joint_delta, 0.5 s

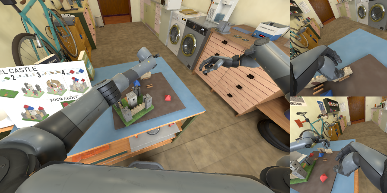R joints 50 69 -36 66 134 -71 -6, 636 -317 234, -28 74 -61, 94 35 1, 16, tips 17 30 123, 25 63 124, 6 63 125, -13 40 67. L joints 71 6 -49 32 29 -57 69, 805 29 101, 7 -20 -98, -93 -37 1, 24, tips 17 -26 123, 25 -67 125, 6 -67 125, -13 -40 67. Torso joints 774. Base. Head 3 52. Camera 126 5 591, 62 4 -78, 6 -100 0

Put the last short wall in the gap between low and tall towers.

R500500500500500499499501t500500500i500501500m500500500r500501500 L493473481446491548511493t500494499i500504499m500503499r500500498 B500500500
